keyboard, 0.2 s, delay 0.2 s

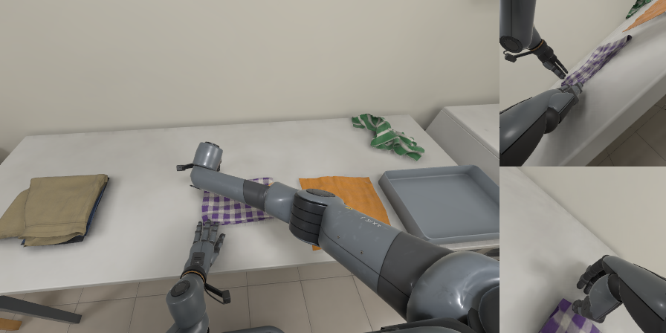R -152 647 533, 0 100 -3, -15 3 99, 21, tips 17 28 124, 25 66 125, 6 66 124, -14 66 121. L -129 722 248, -2 96 27, -1 27 -96, 28, tips 58 -103 74, 33 -143 96, 6 -153 101, -22 -145 97. Base. Head -7 49. Camera 1488, 0 75 66, 100 0 0

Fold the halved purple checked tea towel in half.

R> d2 r9 w1 z9 thumb 0 -1 0 index 0 2 0 middle 0 2 0 ring 0 2 0 L> x3
